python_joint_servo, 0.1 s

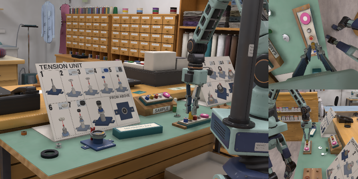R joints -30 25 -8 120 6 35 67, 409 167 72, 0 0 -100, -74 -67 0, 18. Torso joints 381. Base. Camera -927 457 410, 98 -2 -19, -1 -100 5
arm.servo_j([-0.531, 0.441, -0.136, 2.086, 0.101, 0.619, 1.161])
arm.gripper.move(0.018)
torso.move(0.381)
base.move(0.000, 0.000, 0.000)

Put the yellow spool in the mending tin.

arm.servo_j([-0.532, 0.447, -0.136, 2.085, 0.102, 0.615, 1.163])
arm.gripper.move(0.009)
